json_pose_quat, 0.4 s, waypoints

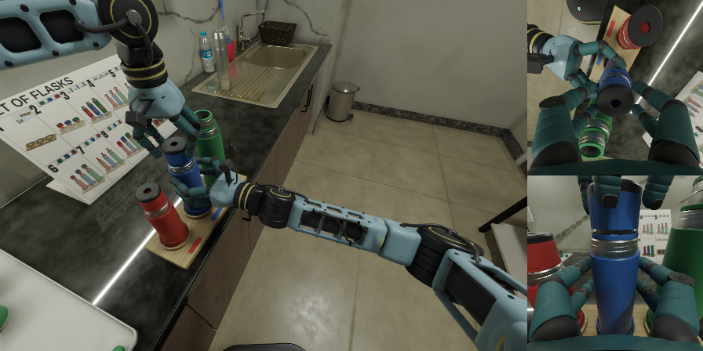R 475 164 996, 42 91 0, 91 -42 0, 54, tips 19 -35 130, 19 35 131, -19 35 131, -19 -35 131. L 478 170 1086, 0 0 -100, 2 100 0, 48, tips 19 32 131, 19 -32 131, -19 -32 131, -19 32 131. Base. Camera 133 -2 1367, 68 -2 -74, -3 -100 0
{"right": {"position": [0.475, 0.164, 0.996], "rotation": [0.380, -0.596, -0.382, -0.595], "gripper": 0.054, "thumb": [0.019, -0.035, 0.130], "index": [0.019, 0.035, 0.131], "middle": [-0.019, 0.035, 0.131], "ring": [-0.019, -0.035, 0.131]}, "left": {"position": [0.478, 0.170, 1.086], "rotation": [0.001, 0.009, 1.000, 0.001], "gripper": 0.048, "thumb": [0.019, 0.032, 0.131], "index": [0.019, -0.032, 0.131], "middle": [-0.019, -0.032, 0.131], "ring": [-0.019, 0.032, 0.131]}, "base": [0.000, 0.000, 0.000]}

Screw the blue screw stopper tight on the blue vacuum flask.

{"right": {"rotation": [0.381, -0.596, -0.382, -0.595], "gripper": 0.040, "thumb": [0.019, -0.012, 0.125], "index": [0.019, -0.001, 0.119], "middle": [-0.019, -0.001, 0.119], "ring": [-0.019, 0.000, 0.120]}, "left": {"position": [0.478, 0.170, 1.087], "rotation": [0.000, -0.191, 0.982, 0.002], "index": [0.019, -0.033, 0.131]}}
